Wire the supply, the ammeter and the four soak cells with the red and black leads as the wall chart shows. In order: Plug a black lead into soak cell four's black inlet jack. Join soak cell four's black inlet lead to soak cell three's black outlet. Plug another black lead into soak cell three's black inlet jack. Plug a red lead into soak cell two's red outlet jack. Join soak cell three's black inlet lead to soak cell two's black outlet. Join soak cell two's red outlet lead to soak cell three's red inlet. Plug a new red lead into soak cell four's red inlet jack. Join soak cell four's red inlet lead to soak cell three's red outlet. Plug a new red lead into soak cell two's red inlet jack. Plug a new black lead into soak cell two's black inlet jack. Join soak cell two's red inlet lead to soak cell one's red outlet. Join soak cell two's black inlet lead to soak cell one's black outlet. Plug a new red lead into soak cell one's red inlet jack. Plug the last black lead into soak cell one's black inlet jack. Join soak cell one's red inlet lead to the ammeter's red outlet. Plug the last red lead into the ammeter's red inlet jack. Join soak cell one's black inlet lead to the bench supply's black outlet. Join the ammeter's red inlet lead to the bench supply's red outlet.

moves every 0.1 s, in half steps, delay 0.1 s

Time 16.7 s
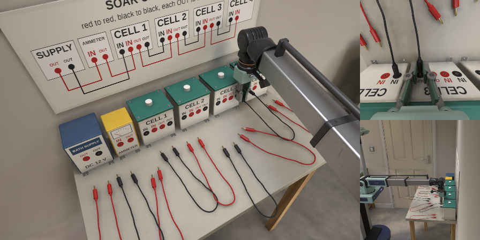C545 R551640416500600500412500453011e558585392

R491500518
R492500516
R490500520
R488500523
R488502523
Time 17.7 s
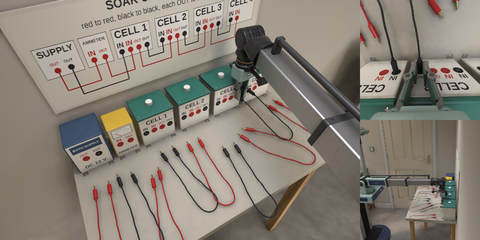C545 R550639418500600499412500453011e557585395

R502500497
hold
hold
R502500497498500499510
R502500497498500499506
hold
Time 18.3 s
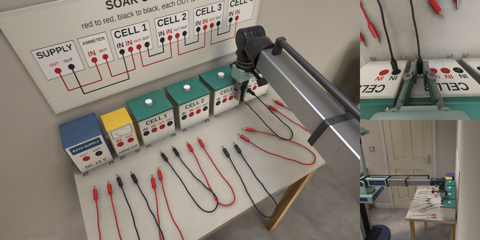C545 R550640418500600500412500453011e557585394

hold
R502494497
R505478489
R506466471500502500507
R499466443500504500500
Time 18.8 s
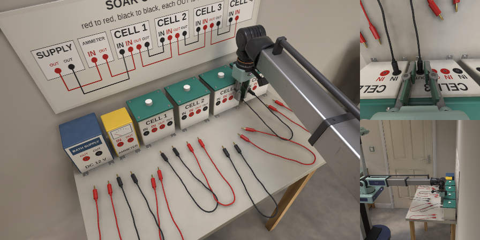C545 R550639417500600500412500453018e557584393

R488476416500508500500
R478488390500510500500
R471496375500512500500
R469498366500512500500
R470500365500514500500
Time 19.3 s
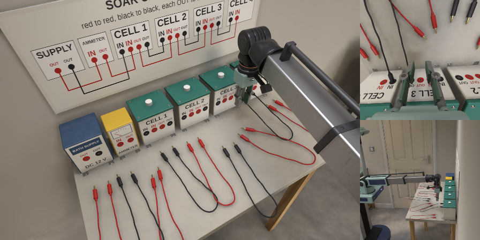C545 R548634400500600500410500457025e556580376

R469500366500514500500
R471500375499512502500
R474500396499510502500
R483500424
R490502459498504499500
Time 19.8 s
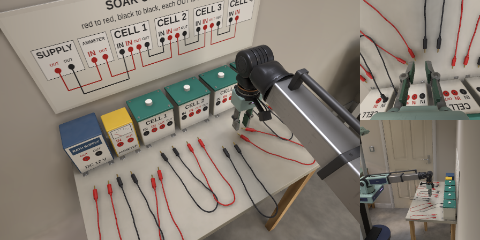C545 R542634373500600500406500466025e551581350

hold
hold
hold
R501528494
R502558489
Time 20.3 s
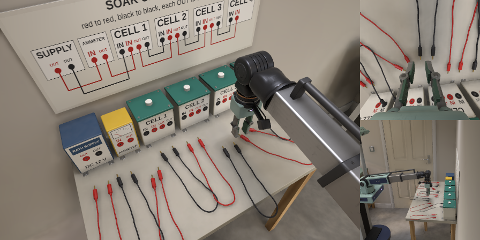C545 R540634368500600500405500467025e550581345

R503588488
R502596489
R501582494
R502558497
R501532498
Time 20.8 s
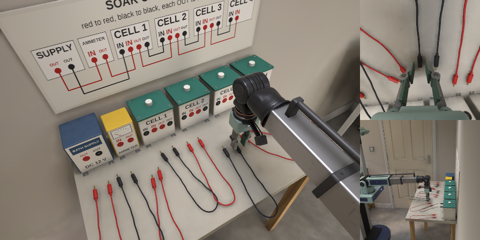C545 R541649366500600500405500467025e551594343

hold
hold
R500500500500500500475
R500500500
hold
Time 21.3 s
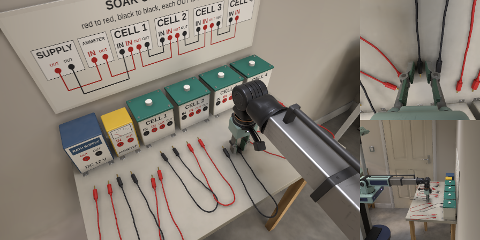C545 R541653366500600500405500467025e551598343

hold
hold
hold
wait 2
R500474504
R498448511500496500500
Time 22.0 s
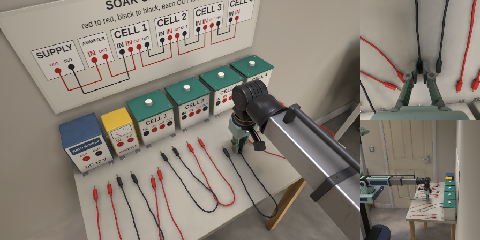C545 R541653366500600500405500467011e551598343

R494432534500492500500
R489434561500490500500
R485450594500488500500
R480468619500486500500
R477480631500484500500
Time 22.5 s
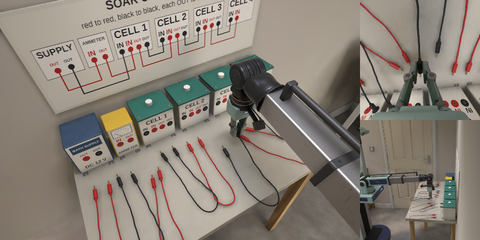C545 R539641377500600500408500462011e549588351

R474488632500484500500
R473494610502486501500
R475498583
R483500548
R491500523500498500500
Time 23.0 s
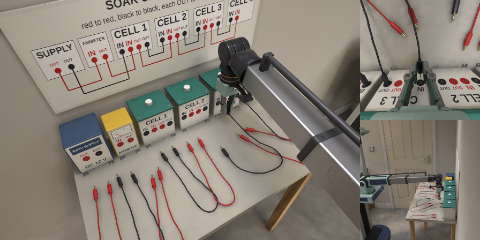C545 R534639400500600500412500453011e543585376

hold
hold
hold
hold
hold
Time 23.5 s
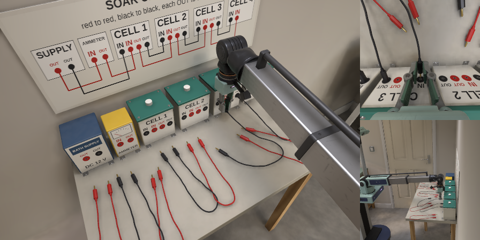C545 R533639401500600500412500453011e542585379

hold
R499500502
R497500505
R496500507
R494500510
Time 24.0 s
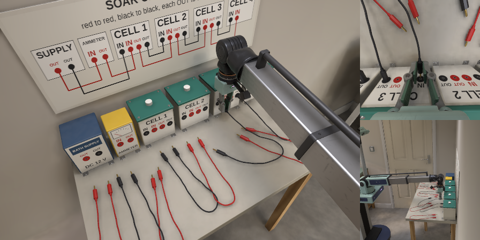C545 R533639402500600500412500453011e542585379

R493500512
R492500514
R492500514
R493500512
R492500514
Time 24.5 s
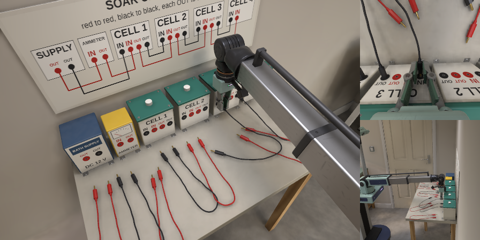C545 R532640404500600499412500453011e541585381

R491500515
R490500517502500501500
R490500517
R489500522
R488500523
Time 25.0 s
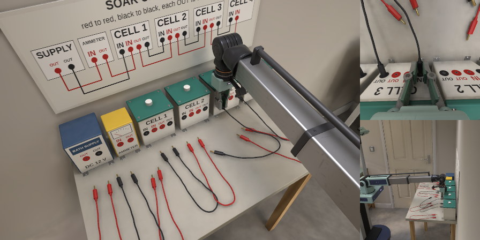C545 R531639406501600499412500453011e540585383

R489500522
R493500512
R495500509
R498500503
R500500500
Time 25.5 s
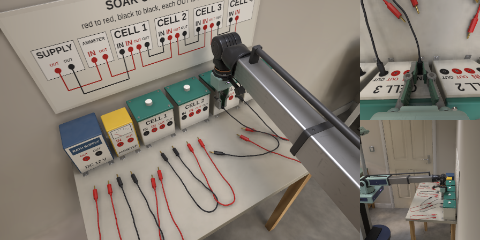C545 R530639407501600499412500453011e539585385

R502500497
hold
hold
R502500497500500500510
R502500497500500500506
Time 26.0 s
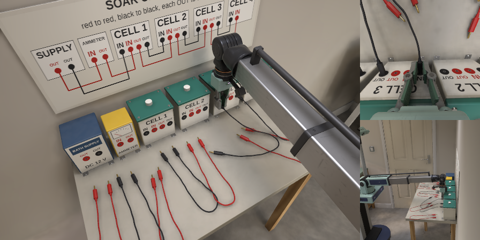C545 R530640407500600500412500453011e540585383

hold
R500500500
R501496498
R506480490
R516466474500496500504
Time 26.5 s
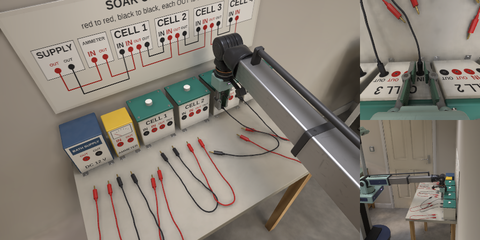C545 R531639406500600500412500453018e540585383

R540464449500488500500
R562476425500480500500
R582488407500474500500
R588496401500472500500
R579498412500474500500
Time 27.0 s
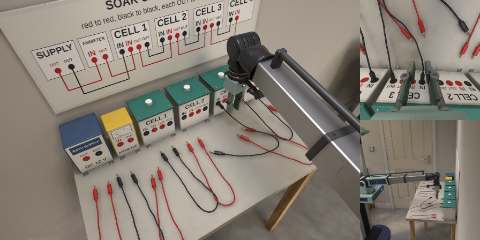C545 R541634393500600500418500443022e548581372

R561500430500478500500
R537500459
R519502481498494499500
hold
hold
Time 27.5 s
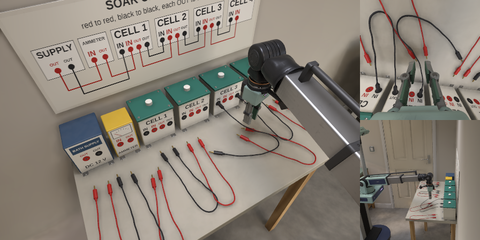C545 R551634382499600500425500434022e560581358

R500500500
R500500500500500500503
R495516492500494500500
R490544482500486500500
R488574474500478500500
R488594474500474500500
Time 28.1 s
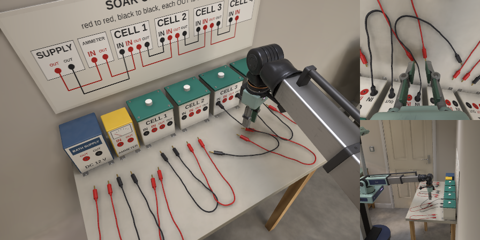C545 R550638380500600500428500431025e559583358

R493590481500478500500
R495570490
R498542496
R498520499
hold
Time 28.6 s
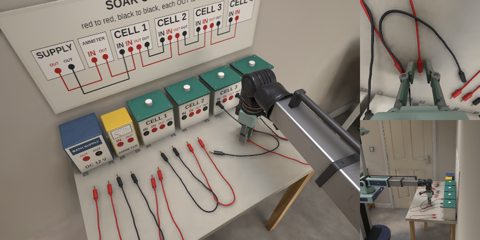C545 R549653377500600500436500423025e558597354

R500502500500500500475
hold
hold
hold
hold
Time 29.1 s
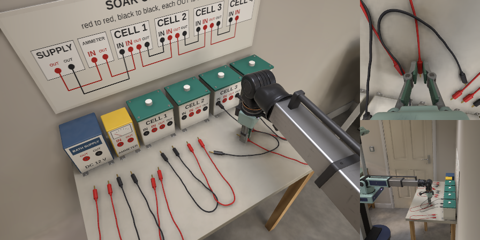C545 R549653377500600500436500423012e558598354

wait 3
R497472501500504500500
R489446503500508500500
R463430510500518500500
R433436518500526500500
R399454528500532500500
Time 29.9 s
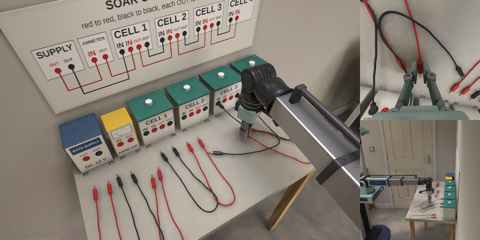C545 R548648378500600500434500425011e556592355

R379470534500536500500
R368480540500538500500
R371486543500536500500
R395492546500530500500
R423500547501520503500
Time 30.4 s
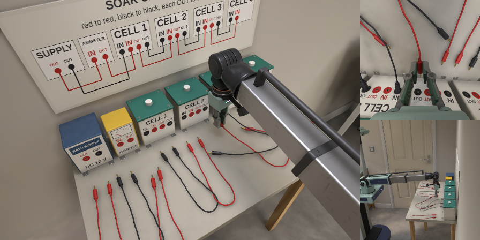C545 R524640385500600500417500445011e534586363

R458502535501512503500
hold
R494500506500502500500
hold
R500500500
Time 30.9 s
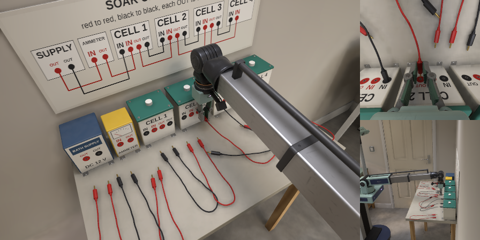C545 R514640391500600500412500453011e525585369

hold
hold
hold
R501500498
hold
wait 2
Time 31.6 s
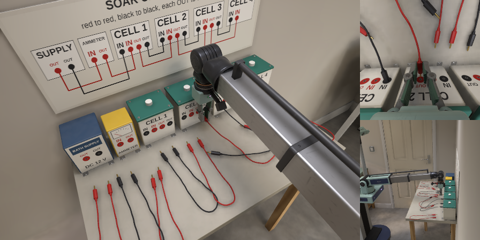C545 R514640391500600500412500453011e525585369

hold
R498498503
R497498505
R495498509
R493500512
R492500514
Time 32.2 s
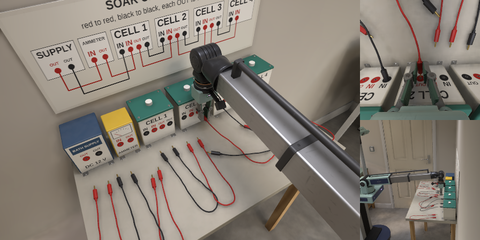C545 R513639392500600500412500453011e525585370

R493500515
R494500513
R492500514
R491500515
R490500517
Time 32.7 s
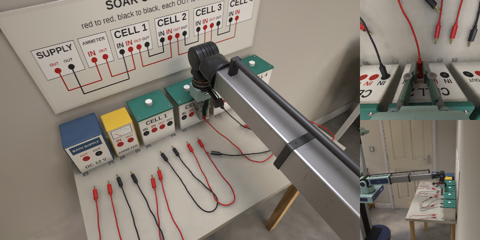C545 R512640394500600499412500453011e524585372

R491498515
R490500520
R489500522
R488500523
R492500514
